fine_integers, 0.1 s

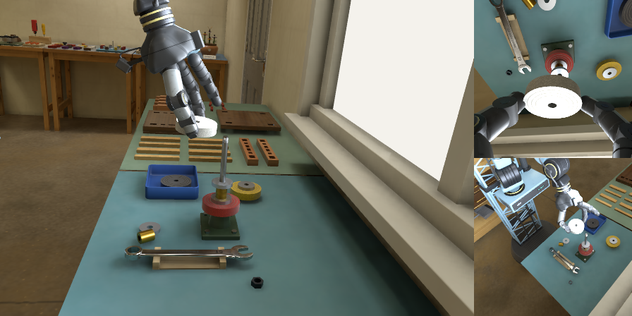R 637 -5 244, 39 -7 -92, 19 98 1, 69, tips 0 -48 176, 30 113 166, 0 44 178, -30 113 166. Camera 617 -749 441, 14 93 -34, 99 -12 8
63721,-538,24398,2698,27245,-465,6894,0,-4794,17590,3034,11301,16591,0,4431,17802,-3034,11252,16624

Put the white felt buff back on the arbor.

66014,-328,26301,5212,26585,-1226,5423,0,-4620,17589,3034,11334,16535,0,4046,17760,-3034,11258,16617
